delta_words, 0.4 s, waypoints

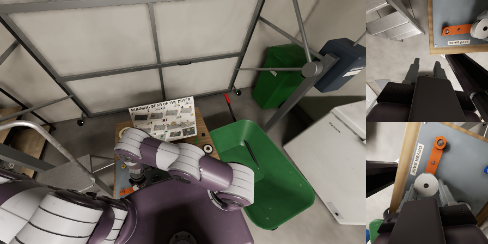R -250 859 167, -16 97 -17, -70 1 71, 55. L -404 778 54, 0 100 0, 100 0 -1, 39. Base. Camera 915, 0 81 58, 100 0 0

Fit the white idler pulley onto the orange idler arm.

R down 8 tipaway 0 close 10 B500500500
